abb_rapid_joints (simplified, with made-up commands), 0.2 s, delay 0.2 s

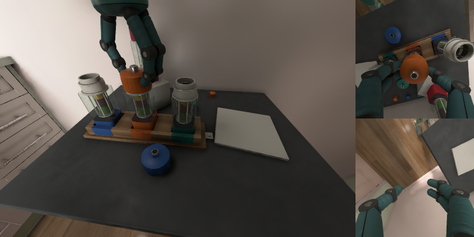R joints 80 92 -62 108 103 -89 -34, 415 -373 231, 2 3 -100, 35 94 4, 51, tips 0 -35 145, 12 34 147, -12 34 146. L joints 81 67 -65 122 92 -89 -27, 380 188 160, 0 0 -100, 16 99 0, 48, tips 0 33 144, 12 -32 147, -12 -32 146. Torso joints 479. Base. Head 20 40. Camera 188 29 243, 72 26 -64, 34 -94 0
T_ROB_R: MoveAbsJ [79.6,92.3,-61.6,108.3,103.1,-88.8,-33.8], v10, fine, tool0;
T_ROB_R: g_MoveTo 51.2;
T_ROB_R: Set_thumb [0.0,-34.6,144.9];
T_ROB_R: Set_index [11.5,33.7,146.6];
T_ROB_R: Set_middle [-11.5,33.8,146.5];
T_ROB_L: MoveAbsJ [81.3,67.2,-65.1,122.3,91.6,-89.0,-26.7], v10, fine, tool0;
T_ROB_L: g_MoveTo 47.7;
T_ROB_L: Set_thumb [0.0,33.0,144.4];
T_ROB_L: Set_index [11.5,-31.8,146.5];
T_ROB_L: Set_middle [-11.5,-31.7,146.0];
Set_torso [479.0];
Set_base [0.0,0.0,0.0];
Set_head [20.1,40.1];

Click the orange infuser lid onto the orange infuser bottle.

T_ROB_R: MoveAbsJ [79.5,92.2,-61.7,108.2,103.1,-88.8,-33.8], v10, fine, tool0;
T_ROB_R: g_MoveTo 51.7;
T_ROB_R: Set_thumb [0.0,-34.9,145.0];
T_ROB_R: Set_index [11.5,34.4,146.6];
T_ROB_R: Set_middle [-11.5,34.1,146.5];
T_ROB_L: MoveAbsJ [81.5,66.9,-65.5,121.6,92.1,-89.9,-26.9], v20, fine, tool0;
T_ROB_L: g_MoveTo 32.5;
T_ROB_L: Set_thumb [0.0,4.9,134.9];
T_ROB_L: Set_index [11.5,-8.3,140.6];
T_ROB_L: Set_middle [-11.5,-9.4,140.3];
Set_base [0.1,0.0,0.0];
